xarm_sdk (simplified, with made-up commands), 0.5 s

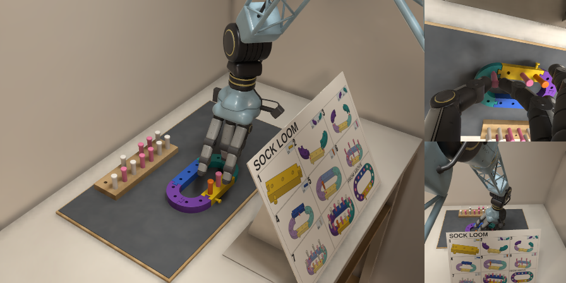R 704 -309 84, 0 11 -99, -13 99 11, 9, tips 0 -17 175, 30 95 176, 0 15 178, -30 99 175. Base. Camera 205 522 823, 45 -67 -59, -82 -57 2
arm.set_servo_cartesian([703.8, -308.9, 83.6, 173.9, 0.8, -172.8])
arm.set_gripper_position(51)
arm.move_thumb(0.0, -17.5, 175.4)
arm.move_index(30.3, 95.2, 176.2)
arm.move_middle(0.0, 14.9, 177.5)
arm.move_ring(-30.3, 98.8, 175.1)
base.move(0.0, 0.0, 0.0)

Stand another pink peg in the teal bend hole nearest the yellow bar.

arm.set_servo_cartesian([703.7, -309.6, 75.2, 174.0, 0.8, -172.8])
arm.set_gripper_position(0)
arm.move_thumb(0.0, -17.0, 175.0)
arm.move_index(30.3, 94.8, 176.4)
arm.move_middle(0.0, 13.9, 177.0)
arm.move_ring(-30.3, 98.8, 175.2)
